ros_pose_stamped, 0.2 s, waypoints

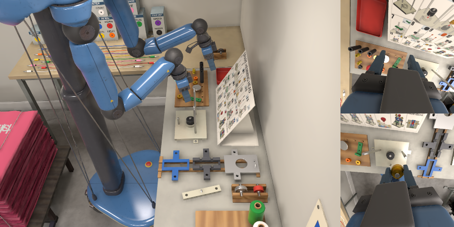R 379 -17 240, 17 4 -98, 26 -97 1, 35. L 505 251 223, 26 2 -97, 8 -100 0, 64. Base. Camera 453 -1087 1175, -10 71 -69, 99 6 -9
right_pose: {position: {x: 0.3788, y: -0.0165, z: 0.2403}, orientation: {x: -0.987, y: -0.132, z: -0.086, w: 0.008}}
right_gripper: {position: 0.0347}
left_pose: {position: {x: 0.5053, y: 0.2507, z: 0.2230}, orientation: {x: -0.991, y: -0.039, z: -0.131, w: 0.005}}
left_gripper: {position: 0.0640}
base: {forward: 0.0000, left: 0.0000, turn_left: 0.000}

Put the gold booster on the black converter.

right_pose: {position: {x: 0.3853, y: 0.0176, z: 0.2010}, orientation: {x: -0.988, y: -0.129, z: -0.088, w: 0.010}}
right_gripper: {position: 0.0240}
left_pose: {position: {x: 0.5057, y: 0.2502, z: 0.2237}, orientation: {x: -0.991, y: -0.038, z: -0.126, w: 0.005}}
base: {forward: 0.0000, left: 0.0002, turn_left: 0.000}
